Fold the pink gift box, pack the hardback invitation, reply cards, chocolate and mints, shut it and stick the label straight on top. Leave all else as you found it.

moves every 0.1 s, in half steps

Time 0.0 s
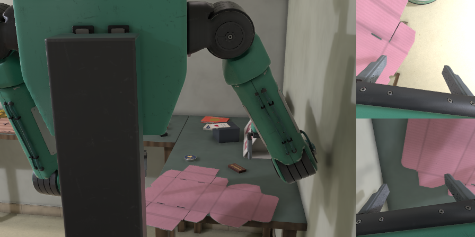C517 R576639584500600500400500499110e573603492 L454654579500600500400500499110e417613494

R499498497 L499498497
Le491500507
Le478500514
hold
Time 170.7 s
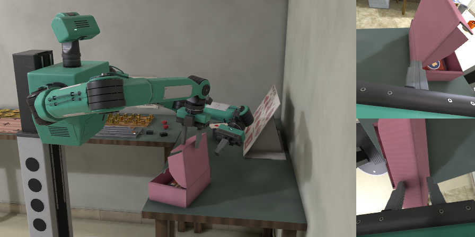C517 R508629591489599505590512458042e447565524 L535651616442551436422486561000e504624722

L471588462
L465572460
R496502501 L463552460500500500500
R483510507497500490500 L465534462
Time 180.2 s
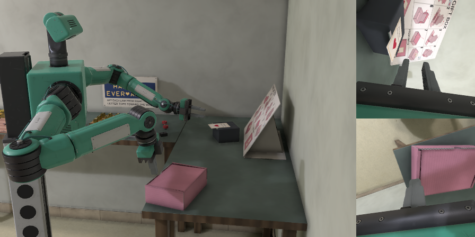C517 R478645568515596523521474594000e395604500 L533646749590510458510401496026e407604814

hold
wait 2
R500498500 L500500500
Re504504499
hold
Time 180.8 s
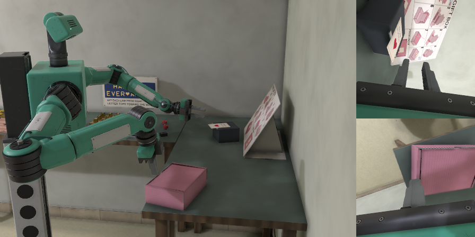C517 R478645567515596523521474594000e395604501 L533646749590511458510401496026e408605814

L498498499
hold
L498508499
L499548496501502498500
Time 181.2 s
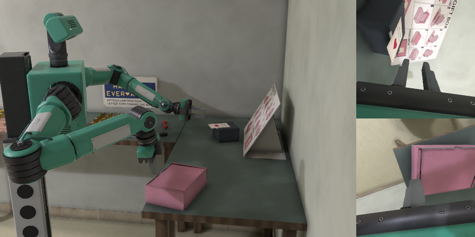C517 R478645567515596523521474594000e395605501 L533647749590511458510401495026e408605814

L505582493e526540481
L515576488498502499500
L529542485
L538518482
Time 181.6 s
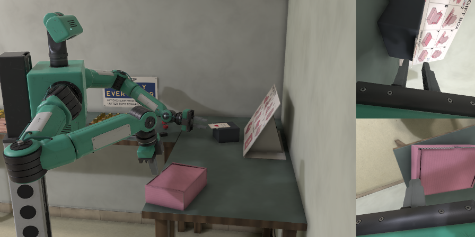C517 R478645567515596523521474594000e395605501 L536661746590510457509401496026e414612810

L539504480
L524498487
L508496496502500501474
hold
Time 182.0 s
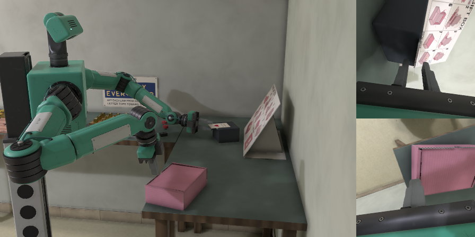C517 R478645567515596523521474594000e395605501 L542661743590510457509401496016e419614807

L497492501500500500500
L497494501
L497494501
L497496501
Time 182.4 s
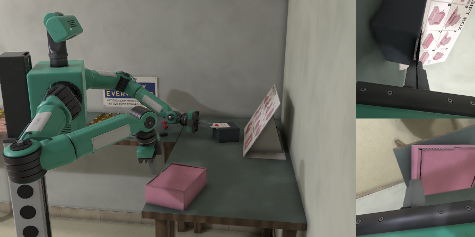C517 R478645567515596523521474594000e395605501 L542661744590510457509401496000e419613807

hold
hold
R499498504 L496480501
R499498508 L495462502
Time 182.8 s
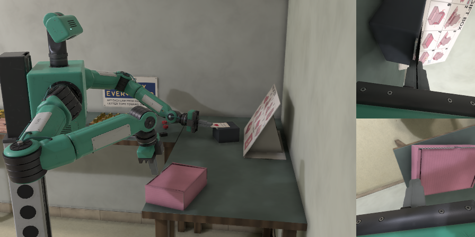C517 R478645568515596523521474594000e395605501 L542659744590511457510401495000e418613807

L492444504
R499498504 L491438497e492466512
L497444461500504500500
L503460418499508502500
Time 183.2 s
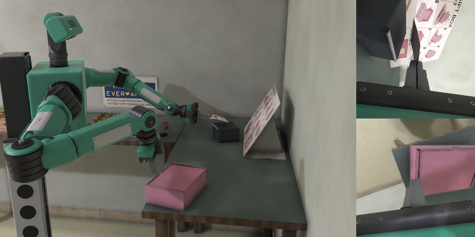C517 R478645569515596523521474594000e396604500 L541648741589510456509401496000e417607809

L506476392497512501500e552486472
L505484389497512501500e562486462
L499492387498512499500e561488460
L494494390498510499500e560488457
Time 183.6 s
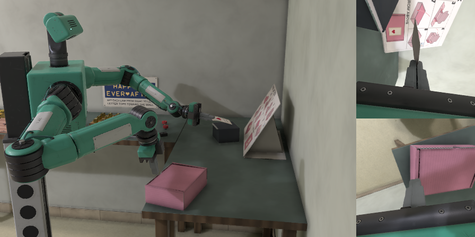C517 R478645568515596523521474594000e396604500 L542644719585510449510401496000e428604803

L490498389499510502500e558490455
L488496390499512502500e557490452
L483498390500512500500e553496451
L481498392500512500500e552496448
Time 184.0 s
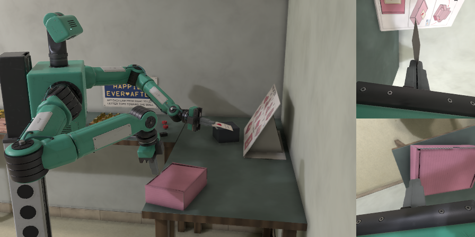C517 R478645568515596523521474594000e396604500 L540644695581510442510401496000e440602793

L476498392500512500500e551492446
L472498393499512502500e546494446
L468498393500512500500e545494444
R497498501 L465500394500512500500e545498439
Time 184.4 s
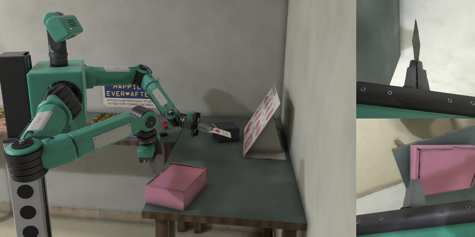C517 R478645568515596523521474594000e396604500 L535644672575511435510401495000e450600782

L463498396500512500500e540500442
L460496397500512500500e539498437
L453498399500512500500e538496435
L450498400500512500500e533500437
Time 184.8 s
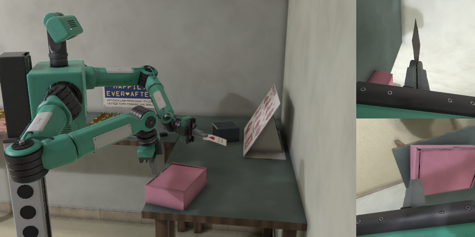C517 R478645568515596523521474594000e396604500 L527644650570511429509401494000e458599769

Re504498501 L446498400500512500500e533498435
L443498402500512500500e529502430
Re504504501 L440500405501512498500e528502433
L437496408501512498500e523500434
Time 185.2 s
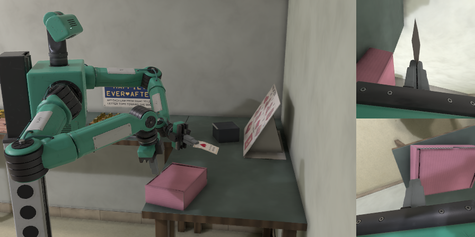C517 R478645568515596523521474594000e396604501 L516644630563511423509401493000e464599755

L432502410501514498500e521502435
L431500412501514498500e518504432
L428506415501512498500e515508433
L425508418501512498500e512512430
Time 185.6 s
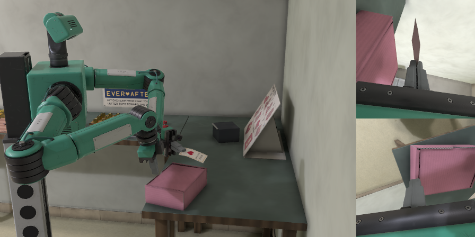C517 R478645568515596523521474594000e396605501 L502645611556510418507401492000e468600741

L423520422501512498500e508522429
L429528431501512498500
L456538455
L485540482
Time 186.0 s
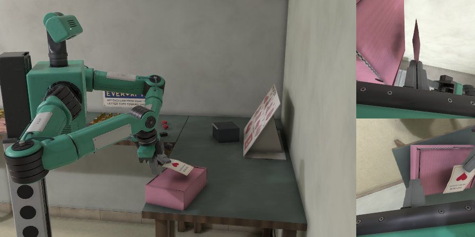C517 R478645568515596523521474594000e396604501 L488651597550510414505401491000e468606729

L499536497
L499526502e497520490
L497514501e499506496
Le499504496
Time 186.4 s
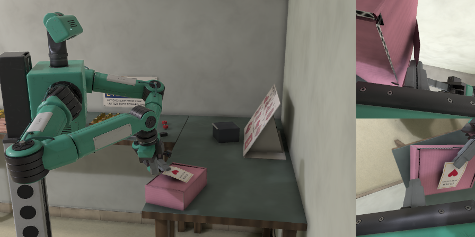C517 R478645568515596523521474594000e396604501 L489657596550510414505401491000e468610728

hold
hold
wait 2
L497496501
hold
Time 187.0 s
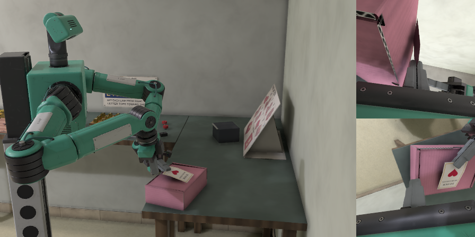C517 R478645568515596523521474594000e396604501 L489657596550510414505401491000e468611728

L499496504
hold
hold
hold
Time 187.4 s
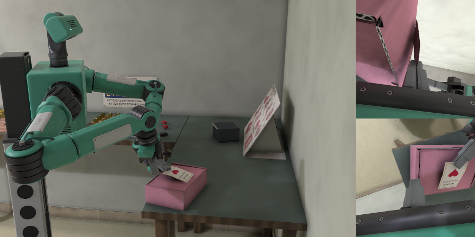C517 R478645568515596523521474594000e396604501 L489657597550510414505401491000e468611728

R527506524494508506500 L493498495497502501500
R559516548488514511500 L488498492492504504500
R577522563483516513500 L489500490490506505500
R575522563483516513500 L488500492490504503500
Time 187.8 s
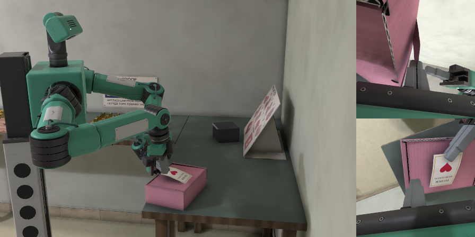C517 R488648576510598515530482594000e417592502 L487657595548508412507400495000e467614728

R572520561485518514500
R567522557485516512500e634436564 L491496497498502499500
R549538543488512509500e600458554
R527552526494506504500e563482539
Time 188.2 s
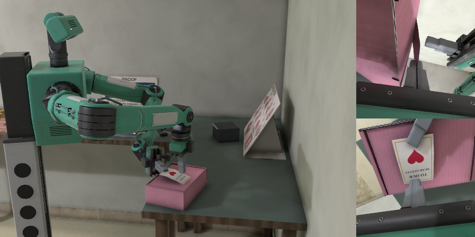C517 R502654587502600504541495591000e444579514 L486657594546506412508400497000e466616728

R507548509497504501500e531508519 L497498501
R499532502e511516504
R498514499
R498506499 L497496503500500500510
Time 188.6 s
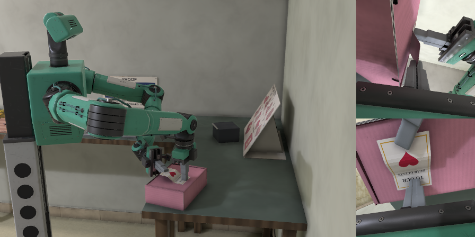C517 R504661588501600503542497590000e448581516 L486657594546506412507400497000e466616728

L497498503500500500509
L497496503
hold
hold
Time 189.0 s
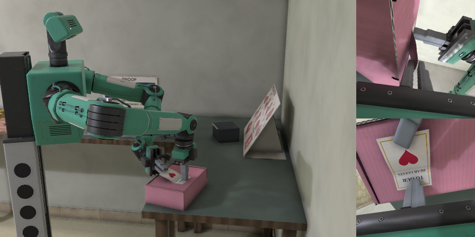C517 R504661588502600503543497590000e448581516 L486657594546506412508400497008e466616728

hold
L498498506
L488496521
L478494539e499494534
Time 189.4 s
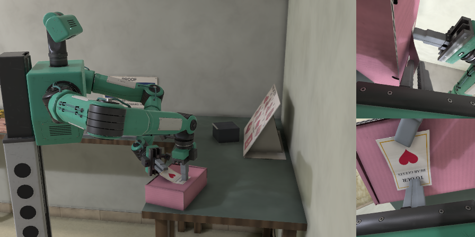C517 R504661588502600503543497590000e448581516 L485657595546506412508400497008e466616730

L473492548e499490540
R497504501 L474488550e497488544
R492492504 L487468555e498472552
R482480509 L505446559e498454559
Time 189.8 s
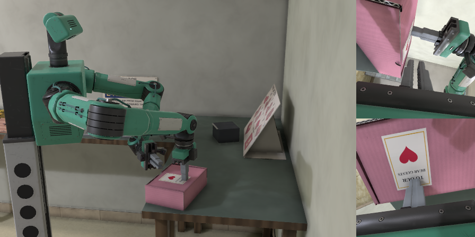C517 R503661588501600503543497590000e448581516 L481654606546507412508400497008e466612739

R462482516 L516436563e495446568
R450494521 L522442565e489452566
R462512516 L533456569e483464572
R485520507 L542464572e476478574
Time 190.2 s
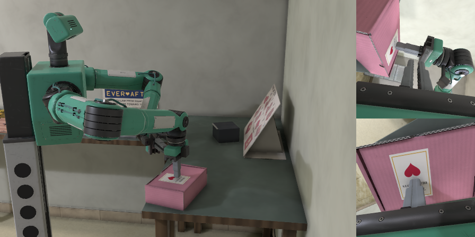C517 R496660592502600503542497591000e446581515 L486643619546507412508400497008e464602753

R497518501 L548470574e472486573
R499504502 L544472568498500499535e472488567
R492492504 L527482543e481496542
R482480509 Le491502518
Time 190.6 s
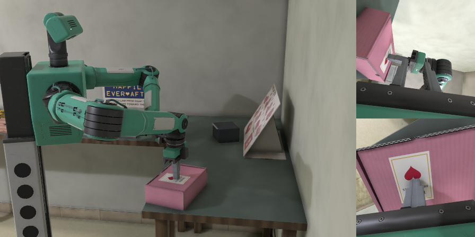C517 R495661592501600503542497590000e446581515 L495637632547506412508400497040e459599767

R465482515
R452496521
R464512517
R485522507
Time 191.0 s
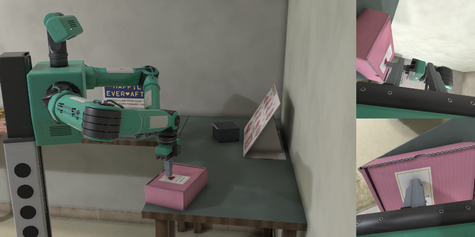C517 R488660595502600503542497590000e445582514 L495637632546506412508400497043e459599767

R497516501
hold
hold
hold
R494476492503498499540
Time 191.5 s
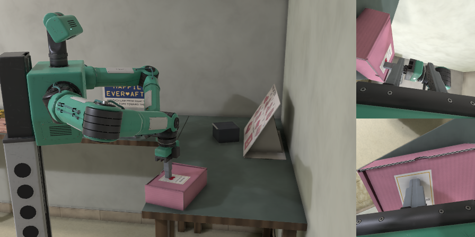C517 R488662595502600503542497591000e445582515 L495637632547506412508400497043e459599767

R491448478505494498540
R482440455509490493540
R472454435513486488521
R468464423515484486500
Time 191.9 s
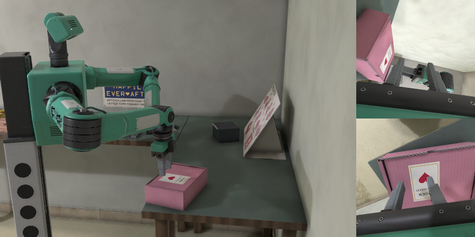C517 R485652587506599509536489593044e428587506 L495637632546506412508400497043e459599767

R468466421515484486500
R470466424515482486500e363568475
R470470428515484488500e377568488
R481480453509490493500e425546497
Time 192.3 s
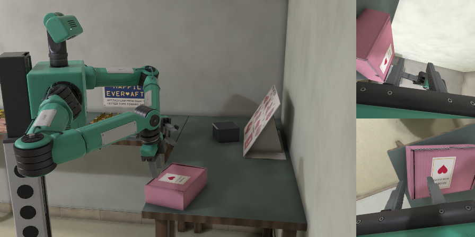C517 R480646572513597521524477594044e399601500 L495637632547506412508400497043e459599767

Re478520501
hold
hold
R497498501500500500500
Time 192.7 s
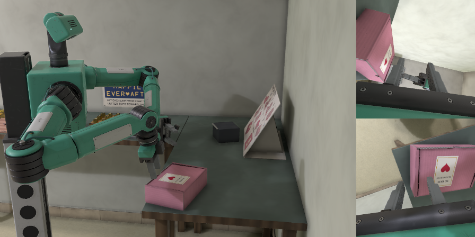C517 R478645568515596523521474594044e396604501 L495638632547506412508400497043e459599767

hold
hold
hold
hold
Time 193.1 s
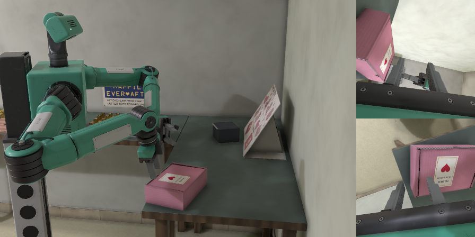C517 R478645568515596524521474594044e396604501 L495637632546506412508400497043e459599767

hold
hold
hold
hold
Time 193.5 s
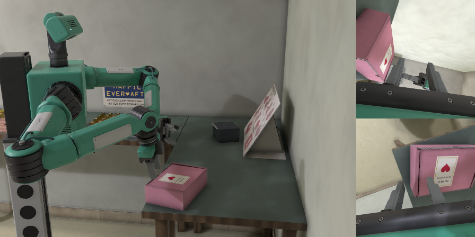C517 R478645568515596524521474594044e396604500 L495637632547506412508400497043e459599767

hold
hold
hold
hold
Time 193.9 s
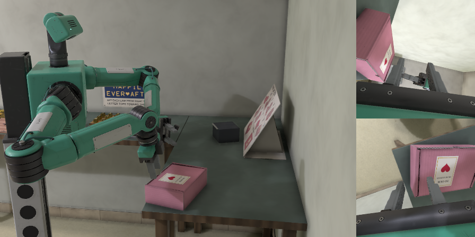C517 R478645568515596524521474594044e396604500 L495637632547506412508400497043e459599767

done
